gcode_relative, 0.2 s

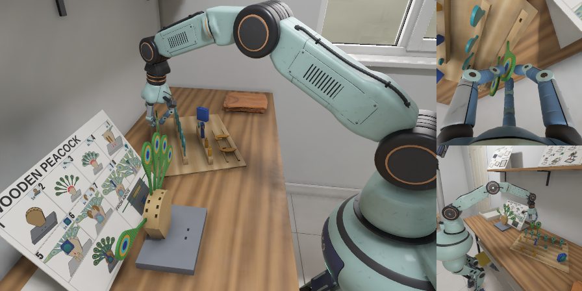R 603 -346 174, 15 -12 -98, 93 36 10, 18, tips 0 -18 146, 15 9 146, -15 8 147. Base. Camera 301 469 595, 9 -85 -52, -99 -11 2

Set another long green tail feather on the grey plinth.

G91 G1 X-0.3 Y-0.2 Z-2.5 A0.0 B0.0 C0.0 S9.8
M100 (thumb) 0.0 2.6 0.0
M100 (index) -2.2 -2.2 0.1
M100 (middle) 3.1 -1.8 0.1
